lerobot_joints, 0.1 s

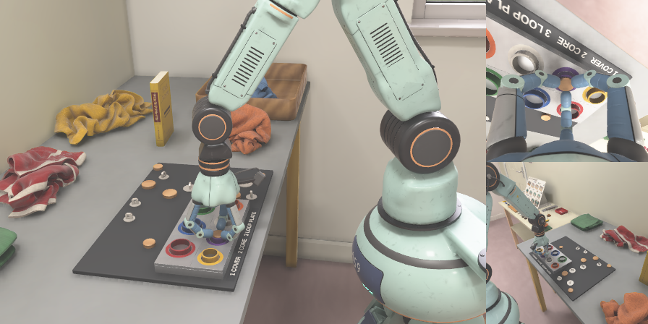R joints 6 15 125 2 32 -73, 371 -37 42, 0 0 -100, 41 91 0, 20, tips 0 -20 132, 16 7 132, -16 7 132. Torso joints 279. Base. Camera 484 840 633, -17 -88 -44, -98 20 -3
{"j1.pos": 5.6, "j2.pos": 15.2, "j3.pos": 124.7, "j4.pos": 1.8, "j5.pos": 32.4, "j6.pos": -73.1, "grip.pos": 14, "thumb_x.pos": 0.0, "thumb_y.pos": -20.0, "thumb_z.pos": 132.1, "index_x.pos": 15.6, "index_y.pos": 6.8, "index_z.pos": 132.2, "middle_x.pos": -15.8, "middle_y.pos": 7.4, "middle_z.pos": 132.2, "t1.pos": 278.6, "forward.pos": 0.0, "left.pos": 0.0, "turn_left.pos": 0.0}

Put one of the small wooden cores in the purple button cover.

{"j1.pos": 5.6, "j2.pos": 15.3, "j3.pos": 124.7, "j4.pos": 1.8, "j5.pos": 32.3, "j6.pos": -73.1, "grip.pos": 4, "thumb_x.pos": 0.0, "thumb_y.pos": -19.0, "thumb_z.pos": 131.1, "index_x.pos": 14.6, "index_y.pos": 5.8, "index_z.pos": 131.2, "middle_x.pos": -13.8, "middle_y.pos": 6.4, "middle_z.pos": 131.2, "t1.pos": 278.5, "forward.pos": -0.1, "left.pos": 0.1, "turn_left.pos": 0.0}
